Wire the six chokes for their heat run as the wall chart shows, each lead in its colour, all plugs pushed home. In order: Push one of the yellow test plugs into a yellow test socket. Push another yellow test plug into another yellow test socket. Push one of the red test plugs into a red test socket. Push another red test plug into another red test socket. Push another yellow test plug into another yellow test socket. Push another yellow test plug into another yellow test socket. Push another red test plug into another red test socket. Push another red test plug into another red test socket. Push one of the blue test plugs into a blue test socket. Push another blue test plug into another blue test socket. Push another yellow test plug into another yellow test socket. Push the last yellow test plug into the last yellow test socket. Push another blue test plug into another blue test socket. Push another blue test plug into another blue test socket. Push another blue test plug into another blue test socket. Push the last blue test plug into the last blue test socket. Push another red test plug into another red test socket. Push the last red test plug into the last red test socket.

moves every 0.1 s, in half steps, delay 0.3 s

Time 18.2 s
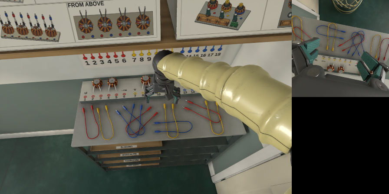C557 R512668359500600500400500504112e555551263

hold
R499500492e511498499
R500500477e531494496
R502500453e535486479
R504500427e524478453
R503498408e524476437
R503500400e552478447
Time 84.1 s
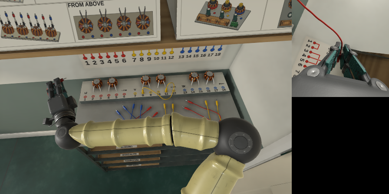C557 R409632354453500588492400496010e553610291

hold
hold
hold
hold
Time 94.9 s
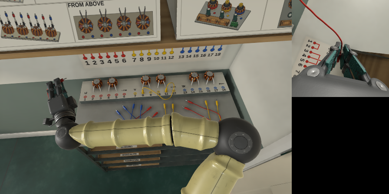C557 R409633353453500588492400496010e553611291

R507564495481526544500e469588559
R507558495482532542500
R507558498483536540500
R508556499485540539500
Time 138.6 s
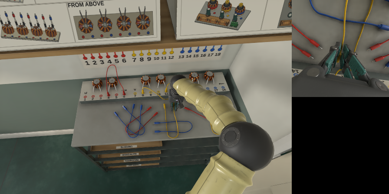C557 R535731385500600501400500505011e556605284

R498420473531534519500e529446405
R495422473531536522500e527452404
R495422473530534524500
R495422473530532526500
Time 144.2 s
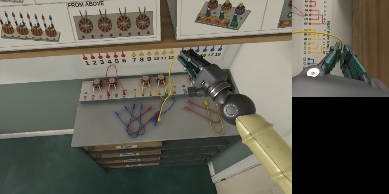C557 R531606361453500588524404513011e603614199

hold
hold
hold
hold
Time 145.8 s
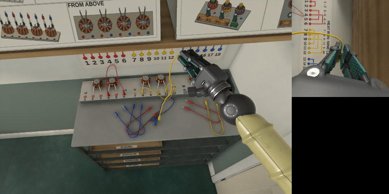C557 R531606361453500588524404513011e603614199

hold
hold
hold
hold
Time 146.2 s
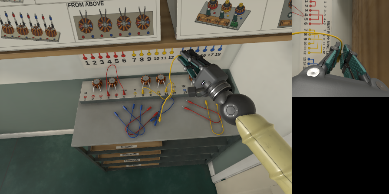C557 R531606361453500588524404513011e603614199

hold
hold
hold
hold
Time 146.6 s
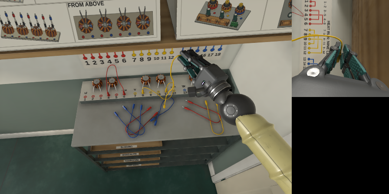C557 R531606361453500588524404513011e603614199

hold
hold
hold
hold
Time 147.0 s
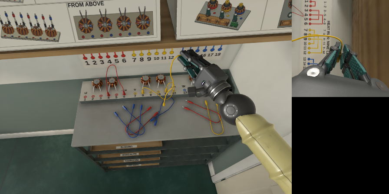C557 R531606361453500588524404513011e603614199

hold
hold
hold
hold
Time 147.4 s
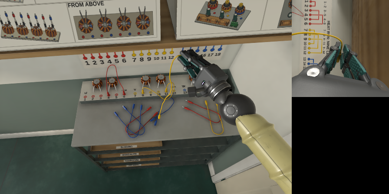C557 R531606361453500588524404513011e603614199

hold
hold
hold
hold
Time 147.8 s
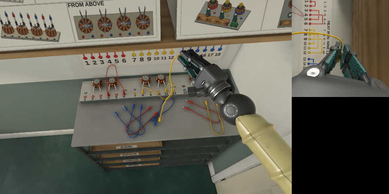C557 R531606361453500588524404513011e603614199

hold
hold
hold
hold
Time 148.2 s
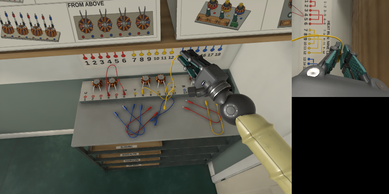C557 R531606361453500588524404513011e603614199

hold
hold
hold
hold
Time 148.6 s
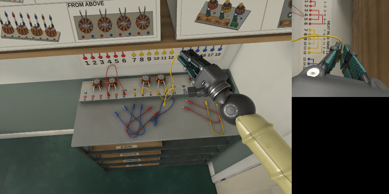C557 R531606361453500588524404513011e603614199

hold
hold
hold
hold
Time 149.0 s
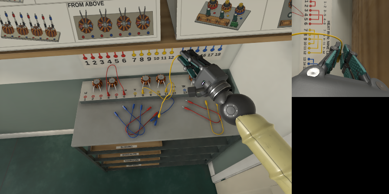C557 R531606361453500588524404513011e603614199

hold
hold
hold
hold
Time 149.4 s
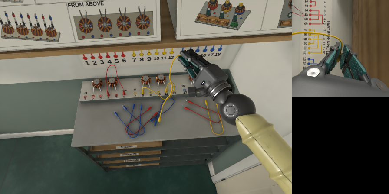C557 R531606361453500588524404513011e603614199

hold
hold
hold
hold
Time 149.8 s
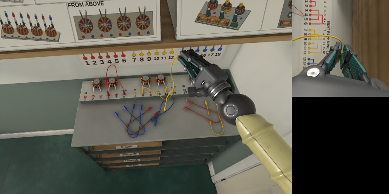C557 R531606361453500588524404513011e603614199

hold
hold
hold
hold
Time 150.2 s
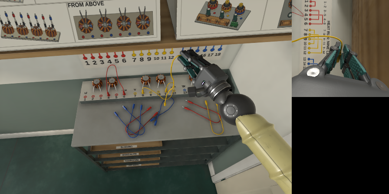C557 R531606361453500588524404513011e603614199

hold
hold
hold
hold
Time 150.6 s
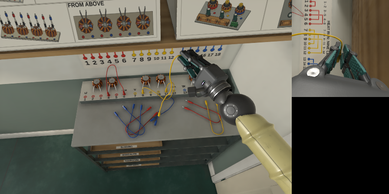C557 R531606361453500588524404513011e603614199

hold
hold
hold
hold
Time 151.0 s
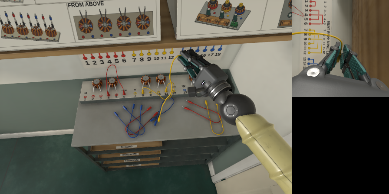C557 R531606361453500588524404513011e603614199

hold
hold
hold
hold
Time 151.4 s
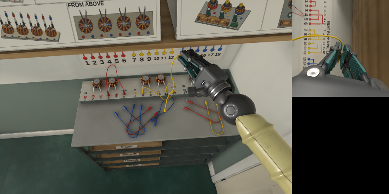C557 R531606361453500588524404513011e603614199

hold
hold
hold
hold
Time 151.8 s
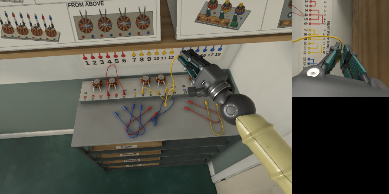C557 R531606361453500588524404513011e603614199

hold
hold
hold
hold
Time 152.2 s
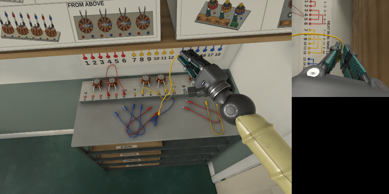C557 R531606361453500588524404513011e603614199

hold
hold
hold
hold
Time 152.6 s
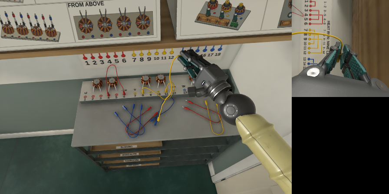C557 R531606361453500588524404513011e603614199

hold
hold
hold
hold
